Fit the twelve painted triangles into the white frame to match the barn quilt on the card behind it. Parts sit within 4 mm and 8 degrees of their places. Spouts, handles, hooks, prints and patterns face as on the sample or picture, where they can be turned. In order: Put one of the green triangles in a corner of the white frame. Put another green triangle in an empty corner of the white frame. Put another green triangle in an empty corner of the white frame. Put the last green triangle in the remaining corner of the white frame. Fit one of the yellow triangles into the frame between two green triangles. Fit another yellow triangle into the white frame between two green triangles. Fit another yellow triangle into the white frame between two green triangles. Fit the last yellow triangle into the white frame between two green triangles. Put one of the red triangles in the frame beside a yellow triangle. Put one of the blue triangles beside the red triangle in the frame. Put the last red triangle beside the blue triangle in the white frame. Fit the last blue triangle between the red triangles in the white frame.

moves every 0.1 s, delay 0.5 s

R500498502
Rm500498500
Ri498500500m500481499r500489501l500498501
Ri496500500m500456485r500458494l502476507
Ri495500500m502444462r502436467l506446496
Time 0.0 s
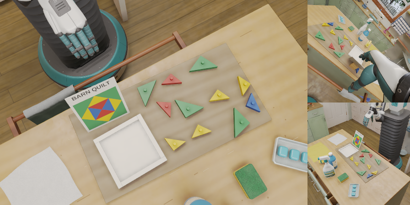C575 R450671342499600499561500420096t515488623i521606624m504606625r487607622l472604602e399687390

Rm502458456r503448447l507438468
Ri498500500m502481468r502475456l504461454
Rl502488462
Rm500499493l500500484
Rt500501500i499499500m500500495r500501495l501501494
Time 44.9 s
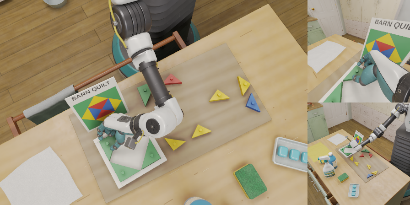C575 R460731278460578452423499563023t515520625i515573625m506544570r490541563l478540556e481685361

R503479503500498500500m500500501
R511473506501494500500i500499500
R522472510502489499500l501500501
R534477516503482498500
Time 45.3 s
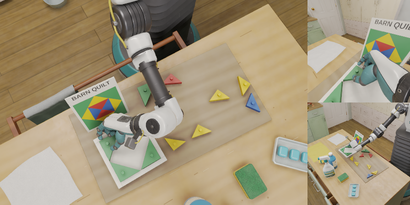C575 R460731278460578452423499563023t515521625i515573625m506543573r490541565l478540558e481685361

R541482521503476498500
R543487525503472498500
R541489527503470499500
R536491527502469499500
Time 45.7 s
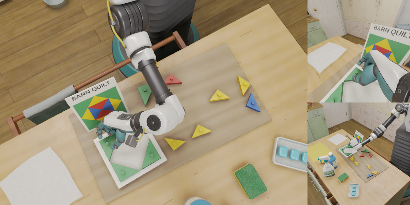C575 R463723279463579451419499559022t515521625i515573625m506543574r490540566l478539559e478689364

R531493527501469500500
R524496528499469500500
R518498530498469499500
R512501531497469499500
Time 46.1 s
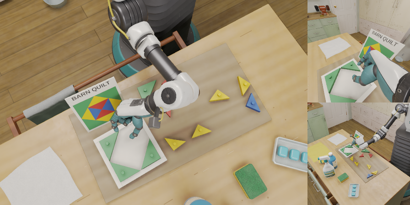C575 R479717287483582445404499529022t515521625i515573625m506543574r490540566l479539560e477698376

R507502532496469498500
R500505532495469497500
R493507532494470496500
R488510531493471496500
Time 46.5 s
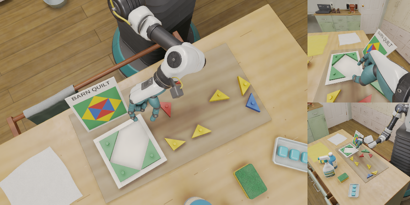C575 R492716297507583444401499487022t515521625i515573625m506543574r490540566l479539560e472706392

R485512530494473495500
R486515526495477495500
R489516519497483495500
R494515511498490497500
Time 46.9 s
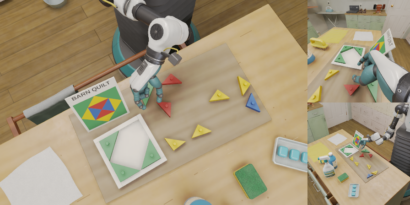C575 R494717310533579448415500447022t515521625i515573625m506543574r490540566l479539560e451708409

R499510505
R502505501500499499500
hold
hold
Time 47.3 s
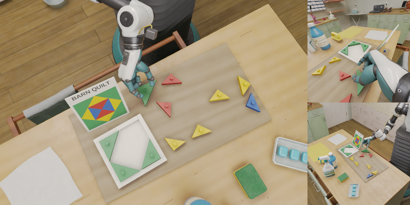C575 R489722321554572457438499422022t515521625i515573625m506543574r490540566l479539560e419694416

hold
hold
hold
R502500499
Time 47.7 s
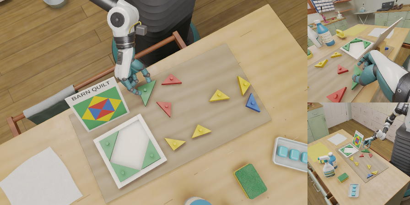C575 R489726323558570460443500418022t515521625i515573625m506543574r490540566l479539560e416691417

hold
R502500499
hold
hold
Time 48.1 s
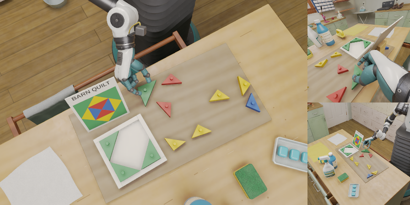C575 R488726323558570460443500418022t515521625i515573625m506543574r490540566l479539560e416691417

R502504500t500505500i500495500
R503510500
R502514500t500505500i500495500
R502513500t500505500i500495500
R502510500t500504500i500495500
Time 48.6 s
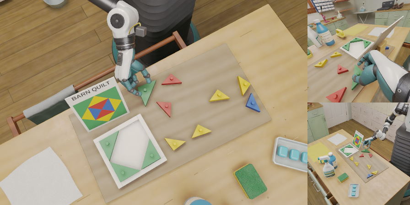C575 R488727323558570460443500418022t515521625i515573625m506543574r490540566l479539560e416692417

R502506500t500505500i500495500
R501503500t499504500i500495500
Rt499504500i500495500
Rt500505500i501494500
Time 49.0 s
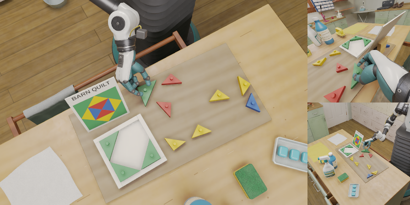C575 R489731323558571460443500418014t515527625i515567625m506543574r490540566l479539560e419694419

Rt500505500i501494500
Rt500505500i501494500
Rt499503499i500497499
Rt500507497i501493497m500500498r500500499l500500498
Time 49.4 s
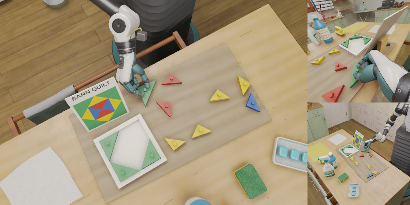C575 R489733323558570460443500418006t515532625i515561626m506543574r490540566l479539560e420695420

Rt500508497i501493497m500500497r500500497
Rt500505498i501496498m500500497l501500497
Rm500500497r500500497
Rt500504499m500500497r500501497l500500498
